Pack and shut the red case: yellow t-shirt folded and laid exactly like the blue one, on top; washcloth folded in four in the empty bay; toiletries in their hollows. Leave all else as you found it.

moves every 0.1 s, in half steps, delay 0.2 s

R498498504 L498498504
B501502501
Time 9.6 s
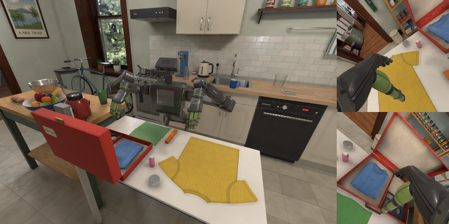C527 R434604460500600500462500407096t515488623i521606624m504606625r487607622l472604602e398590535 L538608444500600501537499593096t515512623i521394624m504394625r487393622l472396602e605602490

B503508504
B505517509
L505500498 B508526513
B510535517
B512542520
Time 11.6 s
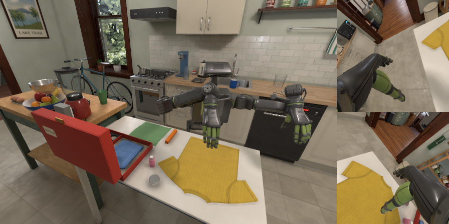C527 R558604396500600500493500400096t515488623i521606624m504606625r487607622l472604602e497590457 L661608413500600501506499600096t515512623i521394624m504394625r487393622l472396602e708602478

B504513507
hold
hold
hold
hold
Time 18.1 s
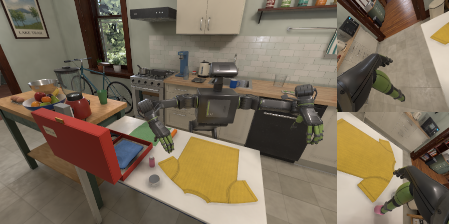C527 R497628414500600500577500436096t515488623i521606624m504606625r487607622l472604602e466608495 L672608412500600501503499600096t515512623i521394624m504394625r487393622l472396602e720602478

hold
R501496503
R503494503
hold
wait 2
R501502503t500511501i500489501m500488500r500488500l500491504 L471504516500514500500t500489501i500511501m500512500r500512500l500509505
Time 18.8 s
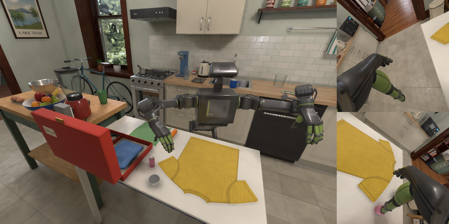C527 R497627414500600500577500436096t515488623i521606624m504606625r487607622l472604602e466608495 L672608412500600501503499600096t515512623i521394624m504394625r487393622l472396602e720602478

R501504503 L442510527500528500500
R499506502t500513501i500487500m500488500r500489500l500493503 L429512532500532500500t500487501i500513500m500512500r500511500l501509504
R500506500t500512500i500489500m500488500r500489500l501492503 L429512532499532502500t500488500i500511500m500512500r500512500l501509503
R502506501t500512500i500488500m500488500r500488500l501481503 L431514533499532502500t500488500i500512500m500512500r500512500l500508502
R502506501t500512500i500488500m500488500r500488500 L432514531500534500500t500489500i500512500m500512500r500512500l500516501
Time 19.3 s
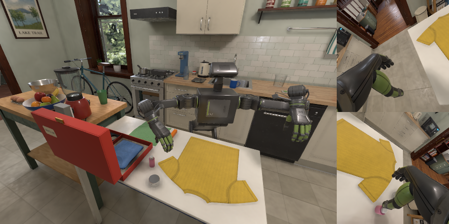C527 R497628414500600500577500436076t515501625i521591625m504593625r488594622l472595606e466608495 L660610417501600501522499597076t515499625i521409625m504407625r488406622l472406607e719603477

R502506501t500511500i500489500m500488500r500488500l500493500 L432512531500534500500t500489500i500512500m500512500r500512500l500514501
R501506503t500504500i500498500m500499500r500494500l500499500 L431512533501532503500t500490500i500511500m500512500r500512500l500512500e484500478
R501504503t501518497i500491499m500495499r500495500l500499500 L431512533501532503500t500491500i500505500m500505500r500505500l500505500e484498478
R502504501t500503500i500498500m500497500 L431514533500532500500t500498500i500504500m500504500r500504500
R502506501t500508498i500493499m500495499 L432514531500532500500t500497500
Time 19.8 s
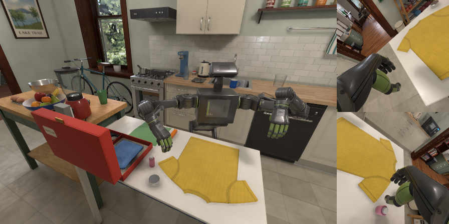C527 R497631414500600500577500436046t515517624i521577625m504578625r488577622l473579609e466609496 L641614425500600501551499586039t515481625i521427625m504427625r488426622l472426609e715604471

R502506501t499494501i500502500m500499500 L432512531499532502500t500497499i500503499
R501506503 L432512531499532502500t501489498i500506499m500504499r500501500
R503506503t500495501 L434514532500534500500t500499500i500499500m500501500
R504504502 L434514532500534500500i500498501
R502504501 L433512534499532502500
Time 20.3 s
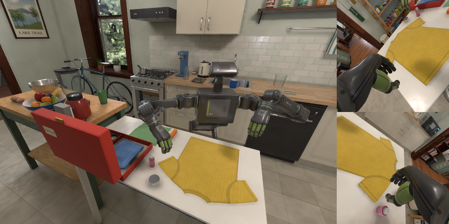C527 R497633414500600500577500436039t515520624i521574625m504574625r488575622l473577609e466609496 L622618433501600500575499567026t516473623i521433625m504431625r488429622l472427609e708605462

R502504501 L433512534499532502500i500499500m500499500
R504504502 L434514532499532502500
R504504502 L432514531500532500500
R502506501 L432512531502532501500
R501506503 L434512532501532503500
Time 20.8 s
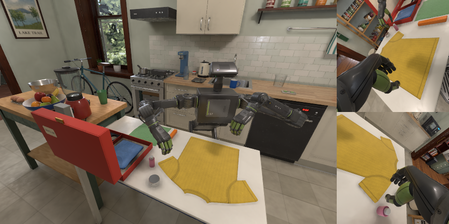C527 R498635414500600500577500436040t515519624i521574625m504574625r488575622l473577609e466610497 L603622441501600500591500541032t515477624i521430625m504430625r488429622l472427609e695607452

R503504503 L434512532499532502500
R504504502 L434512532499532502500e437502475
R504506502 L435514535499532502500
R504510502 L440520537499528502500
R502516501 L447528542500524500500
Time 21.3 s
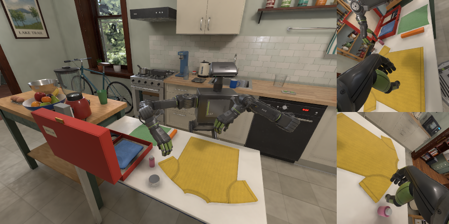C527 R498637414500600500577500436040t515519624i521574625m504574625r488575622l473577609e466610497 L584626449500600500599500511032t515477624i521430625m504430625r488429622l472427609e678609443

R502520501 L450534544500522500500
R503520503 L450534544499524502500
R504520502 L450532546499524502500
R502520501 L450532546499522502500
R502520501 L450534544500522500500
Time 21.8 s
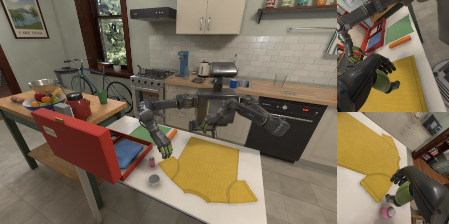C527 R498642414500600500577500436040t515519624i521574625m504574625r488575622l473577609e465612498 L569635460500600500599500487032t515477624i521430625m504430625r488429622l472427609e663613439

R501520503500502500500 L450532544500522500500
R501520503 L450532544499522502500
R502518501 L453532543499522502500
R502518501 L469530530500514500500
R502518501 L489528515
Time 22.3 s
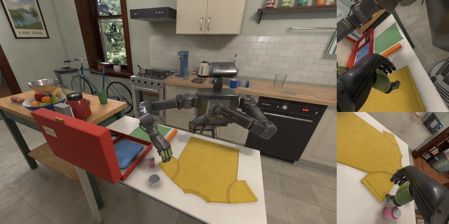C527 R498649414500600500577500436040t515519624i521574625m504574625r488575622l473577609e465613499 L555644471500600500594500467032t515477624i521430625m504430625r488429622l472427609e646619439

R504516502 L499528508
R504514502 L499528508
R501514503 L497528507
R501514503 L497526507
R502508501 L498516505
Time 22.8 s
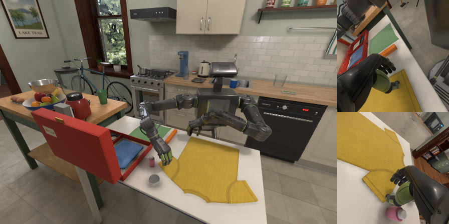C527 R498654414500600500577500436040t515519624i521574625m504574625r488575622l473577609e465614500 L551653475501600500593499463032t515477624i521430625m504430625r488429622l472427609e641623440

hold
hold
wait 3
L503496503
hold
L504496502
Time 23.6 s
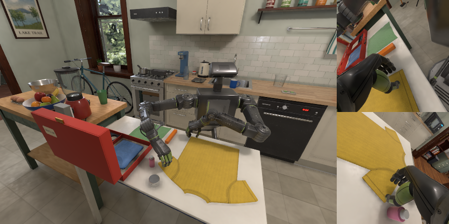C527 R498656414500600500577500436040t515519624i521574625m504574625r488575622l473577609e465614500 L551656476501600500593499463032t515477624i521430625m504430625r488429622l472427609e641626441

hold
hold
R500506504 L501506503
R499514508 L500514504
R499518508 L500518504
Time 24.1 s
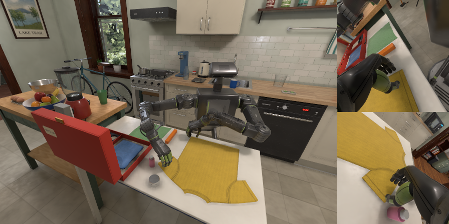C527 R498656414500600500577500436040t515519624i521574625m504574625r488575622l473577609e465614500 L551655476501600500593499463032t515477624i521430625m504430625r488429622l472427609e641625441

R499518508 L501516503
R499512506 L501512503
R501506503 L501506503
R502504501 L502504501
R502504501 L502504501
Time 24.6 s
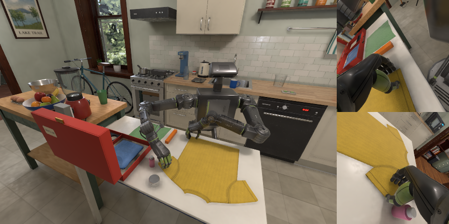C527 R497661415500600500577500436040t515519624i521574625m504574625r488575622l473577609e465615502 L551660476501600500593499463032t515477624i521430625m504430625r488429622l472427609e641628441

R504502502 L502504501
R503502503 L502504501
hold
hold
R502498501
